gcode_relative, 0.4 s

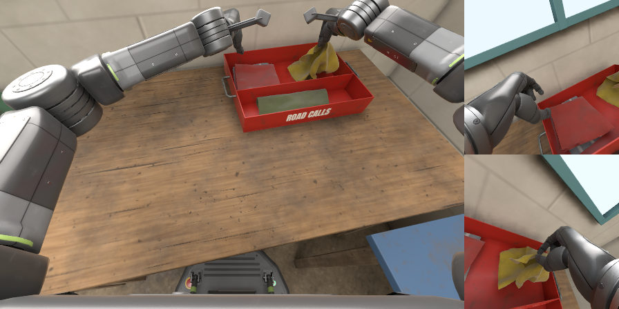R 760 -289 948, 35 -5 -94, 92 -15 35, 0, tips 16 42 123, 17 55 124, 7 45 63, -10 43 56, -22 42 51. L 712 -25 974, 44 -31 -84, -89 -9 -44, 21, tips 15 -21 125, 16 -72 125, 6 -43 74, -10 -40 66, -22 -39 60. Base. Head 0 52. Camera 124 -1 1291, 52 0 -85, 0 -100 0

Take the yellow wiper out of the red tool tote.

T1 G91 G1 X-5.3 Y-3.4 Z36.6 A-0.5 B-4.5 C1.1 S0.0
T2 G91 G1 X0.0 Y0.0 Z0.0 A0.0 B0.0 C0.0 S21.2
